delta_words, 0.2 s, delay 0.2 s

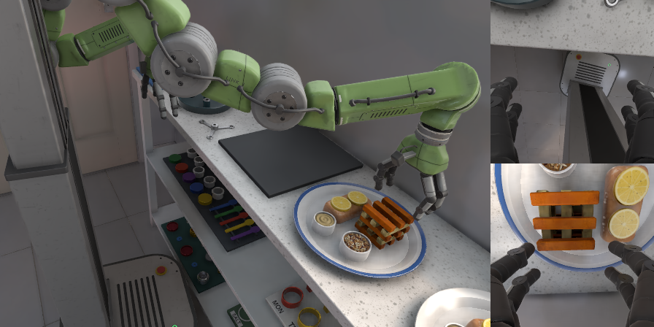R 387 469 579, 1 100 1, -51 0 86, 88, tips 19 -53 147, 18 51 147, -18 50 147, -18 -51 147. L -221 495 981, 0 100 0, 56 0 -83, 126, tips 18 74 147, 18 -74 147, -18 -74 147, -18 74 147. Base. Camera 565, 5 58 81, 100 -9 0

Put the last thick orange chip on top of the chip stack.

R left 72 up 29 away 57 tipaway 0 close 1t500501500i500501500m500500500r500499500 L left 1
